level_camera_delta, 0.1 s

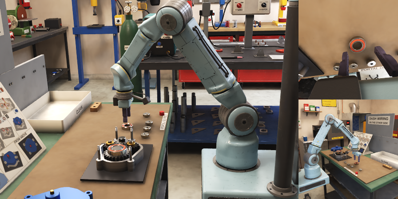R -110 503 1362, -1 100 1, 13 -1 99, 59. Base. Camera 563, -1 30 95, 100 3 0

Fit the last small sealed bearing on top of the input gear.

R499509499 B500500500
